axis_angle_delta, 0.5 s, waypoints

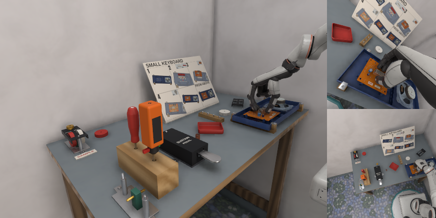R 475 -82 58, 0 0 -100, 100 7 0, 29, tips 21 41 177, 33 92 178, 9 91 178, -14 57 94, -30 55 84. Camera 55 762 364, 77 -55 -33, -59 -80 -4

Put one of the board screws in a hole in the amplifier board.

position: 0.0 0.1 1.8; gripper: 2.9; thumb: 0.0 0.0 0.0; index: 0.0 0.1 0.0; middle: 0.0 0.1 0.0; ring: 0.0 0.0 0.0; little: 0.0 0.0 0.0
